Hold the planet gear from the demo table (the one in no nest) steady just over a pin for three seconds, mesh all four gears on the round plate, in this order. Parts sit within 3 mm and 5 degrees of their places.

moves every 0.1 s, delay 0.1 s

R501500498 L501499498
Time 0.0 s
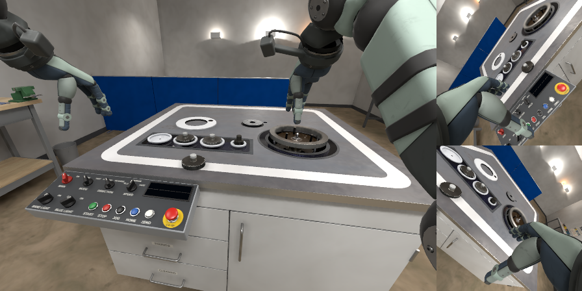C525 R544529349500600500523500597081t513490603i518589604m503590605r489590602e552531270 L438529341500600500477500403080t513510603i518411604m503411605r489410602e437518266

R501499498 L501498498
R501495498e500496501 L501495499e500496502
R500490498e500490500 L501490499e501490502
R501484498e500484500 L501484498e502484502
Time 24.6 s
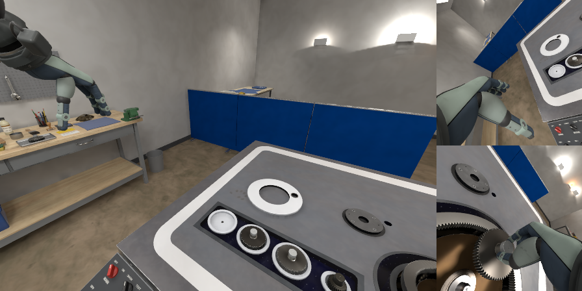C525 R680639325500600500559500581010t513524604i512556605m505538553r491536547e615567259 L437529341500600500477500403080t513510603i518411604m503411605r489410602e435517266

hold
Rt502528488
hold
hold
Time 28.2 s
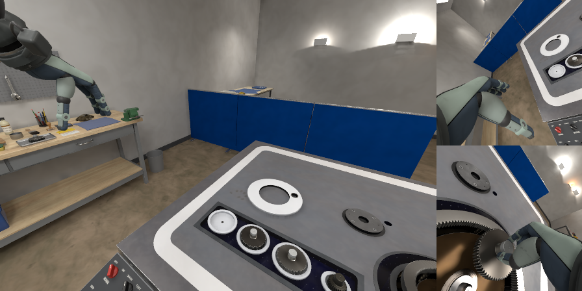C525 R680642325500600500559500581010t512525604i512556605m505538553r491536547e615569259 L437529341500600500477500403080t513510603i518411604m503411605r489410602e435517266

R499498500500501500500
R499497500500504500500
R498497499501507499500
R498496499501508499500t502530487
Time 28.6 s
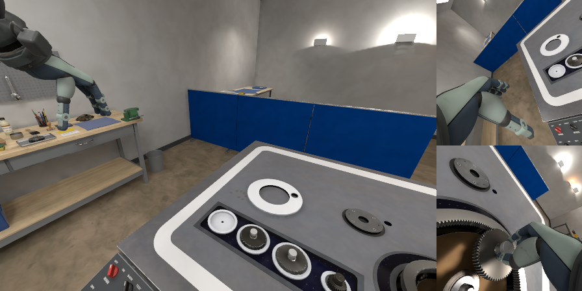C525 R681643326500600500563500578010t512524604i513555605m505538552r491536547e615570261 L438529341500600500477500403080t513510603i518411604m503411605r489410602e436518266

R498496500500507500500
R498496500500507500500
R498495499500507499500
R499495499500508499500
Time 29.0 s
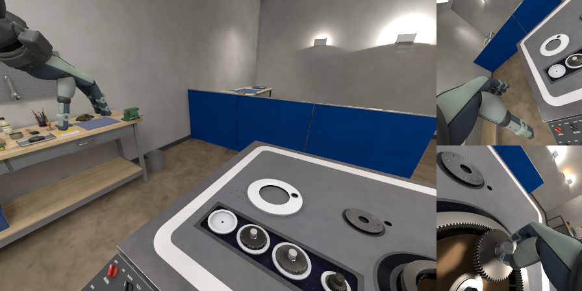C525 R680644326500600500570500571010t510524604i513555605m505538552r491536547e613569262 L438529341500600500477500403080t513510603i518411604m503411605r489410602e436518266

R499495498
R498497498501500500500t506529487i505474488
R498499497501497500500
R498500497500496500500
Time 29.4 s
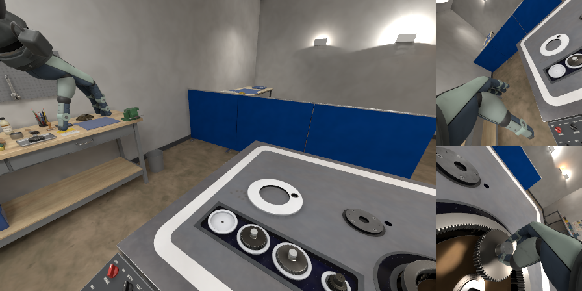C525 R680645325500600501572500569010t510524604i513555605m505538552r491536547e613569262 L438529341500600500477500403080t513510603i518411604m503411605r489410602e436517266

R497499497500496499500
R497499498
R498500498
R498500498
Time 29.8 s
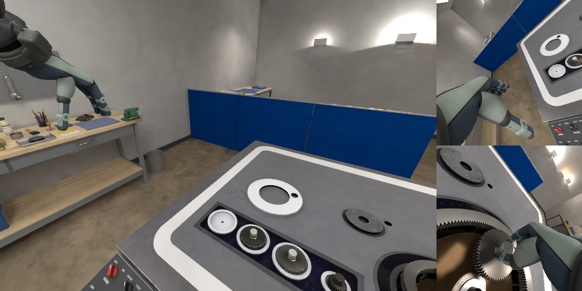C525 R680647325500600500569500572010t511524604i513555605m505538553r491536547e614570262 L437529341500600500477500403080t513510603i518411604m503411605r489410602e435517266

R498498498500500500500
hold
R498497498
Rt506529487
hold
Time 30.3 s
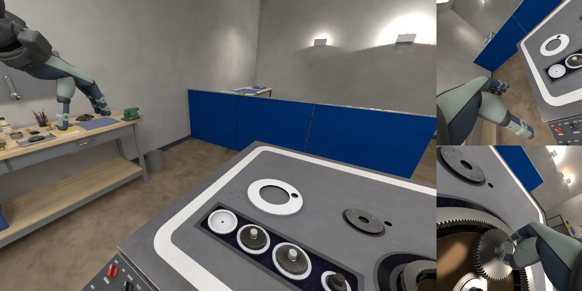C525 R680648325500600500569500572010t511524604i513555605m505538552r491536547e614571262 L438529341500600500477500403080t513510603i518411604m503411605r489410602e436517266

R498500498t503516495i502486495
R498498498t499500500i500499500
R498496498i500501500
R498495498t500499500
R498489498i500500499
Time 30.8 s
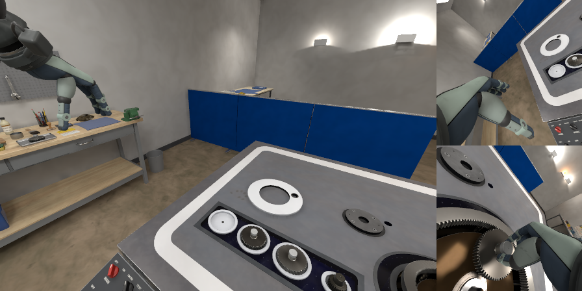C525 R681647325500600501569499572013t511522604i513558605m505538552r491536547e614571262 L438529341500600500477500403080t513510603i518411604m503411605r489410602e436518266

R498480499t500499500
R489474500t500495500i500503500
R472474501500499500500t501492500i500507501m500499504r500499504
R456481502500498500500i500506501m500498506r500498505
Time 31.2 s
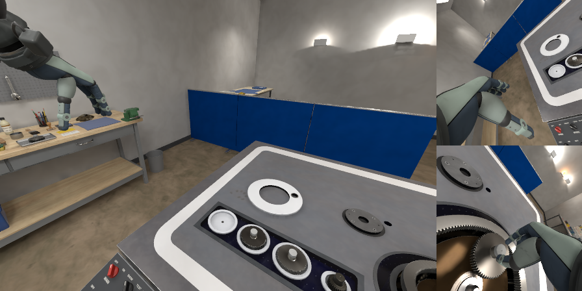C525 R676638326500600501569499572019t511518604i513562605m505537553r491535548e612561261 L438529341500600500477500403080t513510603i518411604m503411605r489410602e436518266

R447490502499497500500t502496500i500502500m500499507r500498506
R443497503499497500500t501499500m500500505r500499505
R444499504500498500500m500501504
R444499504500498500500
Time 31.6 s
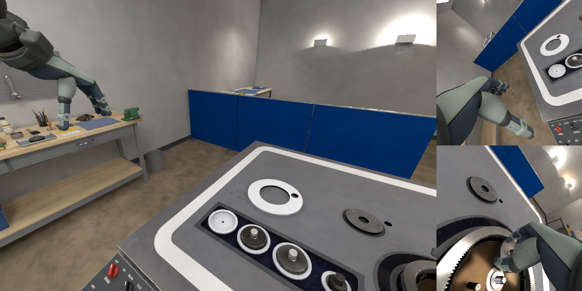C525 R654636328500600500566499575023t512515604i513564605m505536561r491533555e605547260 L438529341500600500477500403080t513510603i518411604m503411605r489410602e437518266

R444499504500497500500e482482503
R443499504500497501500
R444499504500497501500
R444500504
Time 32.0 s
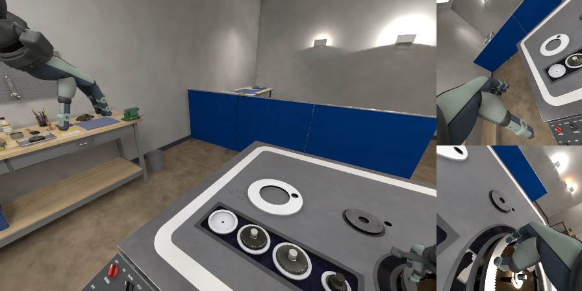C525 R631636330500600501563500577023t512515604i513564605m505537562r491534555e596540261 L438529341500600500477500403080t513510603i518411604m503411605r489410602e437518266

R443500504499497500500
R443500504499497500500
R443499504500497500500
R448503503500498501500
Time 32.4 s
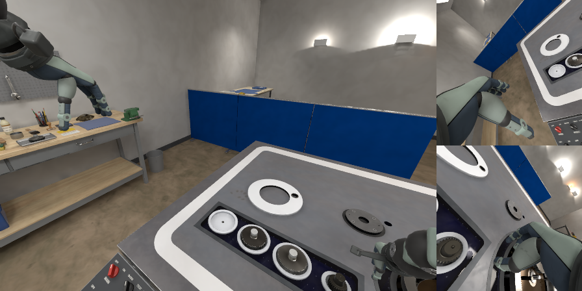C525 R607636332500600500560500580023t512515604i513564605m505537562r491534555e585535265 L438529341500600500477500403080t513510603i518411604m503411605r489410602e437518266

R455510503500498501500
R469518501
R486521500500499500500
R497517499
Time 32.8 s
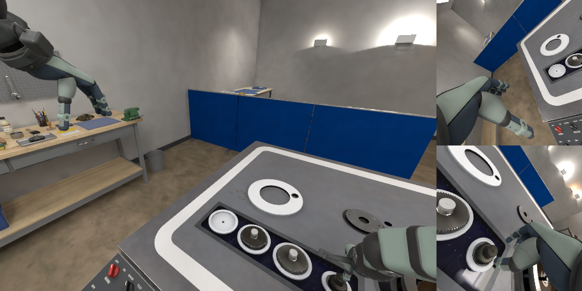C525 R594642333500600500559500581023t512515604i513564605m505537562r491534555e579538271 L438529341500600500477500403080t513510603i518411604m503411605r489410602e437518266

hold
R501501499
hold
hold
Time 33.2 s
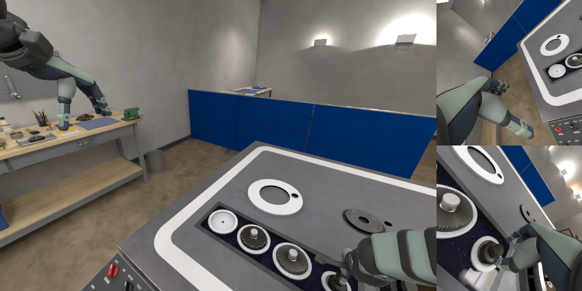C525 R594644333500600500559500581023t512515604i513564605m505537562r491534555e579539272 L438529341500600500477500403080t513510603i518411604m503411605r489410602e437518266

hold
hold
R502501499
R503502499
hold
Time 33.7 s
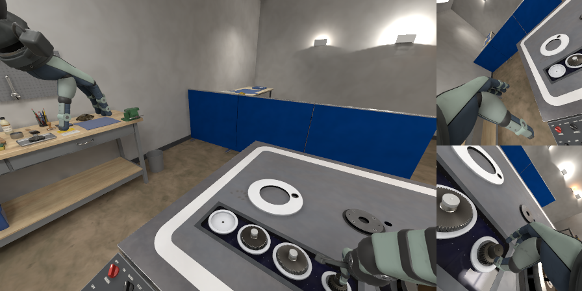C525 R594645333500600500559500581023t512515604i513564605m505537562r491534555e579539272 L438529341500600500477500403080t513510603i518411604m503411605r489410602e437518266

hold
hold
R499503499
R498508500
R498511500
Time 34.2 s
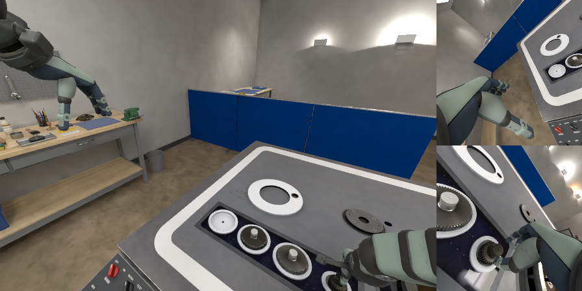C525 R594646333500600500559500581023t512515604i513564605m505537562r491534555e579540273 L438529341500600500477500403080t513510603i518411604m503411605r489410602e437518266

R499512499
R499509499
R500507499
hold
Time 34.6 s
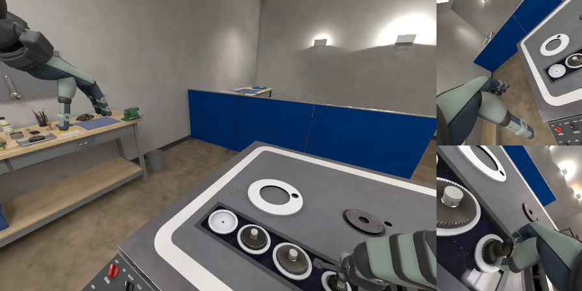C525 R594650333500600500559500581023t512515604i513564605m505537562r491534555e579543276 L438529341500600500477500403080t513510603i518411604m503411605r489410602e437518266

hold
hold
Rt501504500i500497500
R501500498t501505500i500496500
Rt500505500i500496500
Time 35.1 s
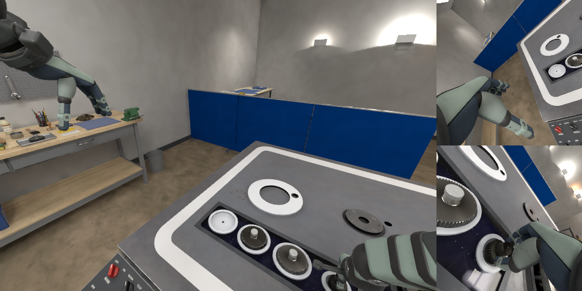C525 R594651333500600500559500581019t513517604i513561605m505537562r491534555e579543276 L438529341500600500477500403080t513510603i518411604m503411605r489410602e437518266

Rt500504500i500496500
R500500499t500504500i500496500
Rt500504500i500496500
Rt500504500i500501500
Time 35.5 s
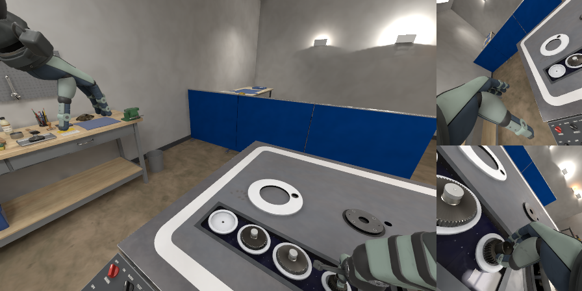C525 R594651333500600500559500581013t513522605i513558605m505537562r491534555e579544276 L438529341500600500477500403080t513510603i518411604m503411605r489410602e437518266

Rt500499500i500499500
Rt500506498i501492498m500500499
Rt501514496i502484496m500500497r500500498
R499500498t502519494i503480494
R499499498m500500497r500500497
Rt501519494m500500497
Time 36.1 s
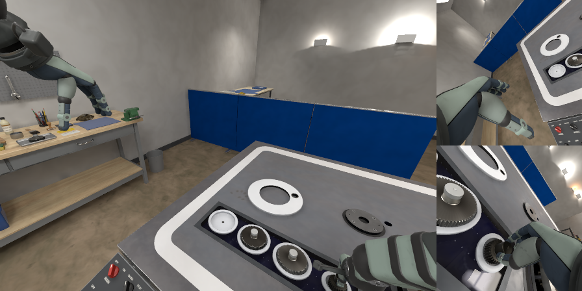C525 R594651333500600500559500581010t513524604i514556605m505537559r491534553e579543276 L438529341500600500477500403080t513510603i518411604m503411605r489410602e437518266

Rr500500498
R500495499m500500497r500500498
R500486499
R501476499t503518494i502481493m500500498r500501498
